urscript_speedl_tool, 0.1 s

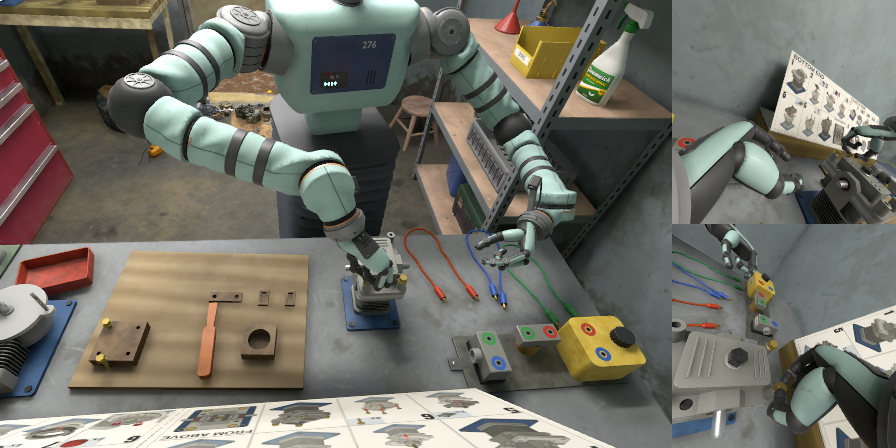R 85 519 365, -1 100 1, 79 2 -62, 2, tips 15 28 89, 15 50 92, 5 37 61. L 314 521 440, -96 26 -8, -9 0 100, 12, tips 13 -22 104, 13 -56 105, 5 -37 62. Base. Camera 678, 4 72 69, 100 -6 0

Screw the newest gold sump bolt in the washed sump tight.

speedl(in_tool([0.000, 0.000, 0.000, 0.00, 0.03, 2.17]), a=5) # right
rq_move(255) # right
set_thumb([0.000, 0.000, 0.000]) # right
set_index([0.000, 0.000, 0.000]) # right
set_middle([0.000, 0.001, -0.016]) # right
speedl(in_tool([0.000, 0.000, 0.000, 0.00, 0.00, 0.00]), a=5) # left
rq_move(217) # left
set_thumb([0.000, 0.000, 0.000]) # left
set_index([0.000, 0.000, 0.000]) # left
set_middle([0.000, 0.000, 0.000]) # left
set_base([0.000, 0.000, 0.00])
